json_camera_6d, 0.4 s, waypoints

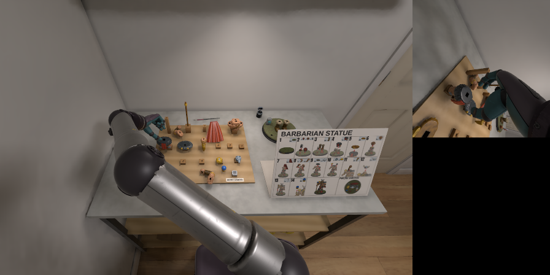R -213 -20 860, 50 57 65, -3 -74 67, 55, tips 15 12 124, 23 82 125, 6 82 125, -10 40 66, -22 39 60. Base. Camera 759, 0 -66 -75
{"arm": {"position": [-0.213, -0.020, 0.860], "rotation": [-0.867, 0.349, 0.356, -0.025, -0.744, 0.668], "gripper": 0.055, "thumb": [0.015, 0.012, 0.124], "index": [0.023, 0.082, 0.125], "middle": [0.006, 0.082, 0.125], "ring": [-0.010, 0.040, 0.066], "little": [-0.022, 0.039, 0.060]}, "base": [0.000, 0.000, 0.000]}

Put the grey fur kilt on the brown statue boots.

{"arm": {"position": [-0.211, 0.013, 0.902], "rotation": [-0.867, 0.344, 0.361, -0.017, -0.743, 0.669], "gripper": 0.063, "thumb": [0.015, 0.008, 0.124], "index": [0.023, 0.086, 0.125], "middle": [0.006, 0.086, 0.125], "ring": [-0.010, 0.041, 0.066], "little": [-0.022, 0.039, 0.059]}, "base": [0.000, 0.000, 0.000]}
